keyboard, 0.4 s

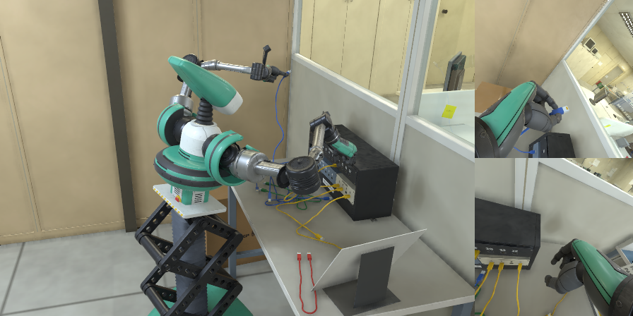R 419 732 1569, 4 97 23, 98 0 -18, 14, tips 15 26 124, 16 67 126, 6 44 74, -10 40 66, -22 39 59. L 215 479 2003, 88 31 37, 40 -4 -92, 1, tips 16 -35 124, 16 -58 125, 7 -45 63, -10 -43 56, -22 -42 51. Base. Camera 1776, 0 41 91, 100 0 0

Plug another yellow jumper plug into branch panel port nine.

R> r3 s8 k1 q3 L> d19 r62 s43 i2 e6 l5 x1
